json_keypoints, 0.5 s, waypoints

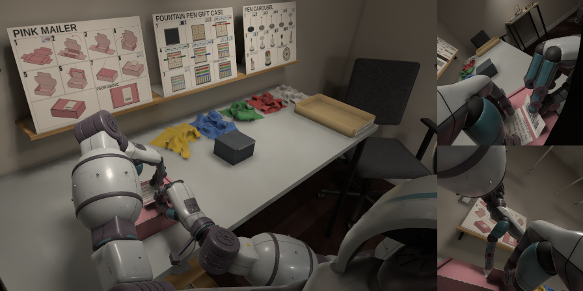R 709 49 103, 85 -6 -53, 50 -25 83, 0, tips 22 46 153, 26 61 154, 9 55 79. L 777 43 97, 1 -3 -100, 9 100 -3, 38, tips 21 -29 153, 30 -87 155, 6 -87 154. Base. Camera 109 525 763, 55 -65 -52, -72 -69 10
{"right": {"points": [606.8, 55.7, 166.4, 703.6, 51.3, 94.9, 713.5, 46.3, 111.5], "thumb": [22.1, 45.7, 152.8], "index": [25.5, 61.4, 154.1], "middle": [8.8, 55.5, 78.7]}, "left": {"points": [776.2, 46.8, 217.4, 779.9, 72.0, 96.6, 774.9, 14.0, 98.4], "thumb": [21.2, -28.6, 153.2], "index": [30.0, -87.0, 154.6], "middle": [5.9, -87.4, 154.4]}, "base": [0.0, 0.0, 0.000]}

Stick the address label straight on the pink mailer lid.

{"right": {"points": [606.6, 55.8, 166.4, 703.4, 51.4, 95.0, 713.3, 46.4, 111.6], "thumb": [24.1, 53.8, 150.5], "index": [27.5, 52.4, 151.1], "middle": [8.7, 55.5, 79.3]}, "left": {"points": [762.7, 48.9, 203.4, 765.9, 73.5, 82.4, 760.9, 15.8, 84.5], "thumb": [21.4, -28.4, 153.3], "index": [30.0, -86.7, 154.5], "middle": [5.9, -87.6, 154.3]}, "base": [-0.1, 0.3, 0.000]}
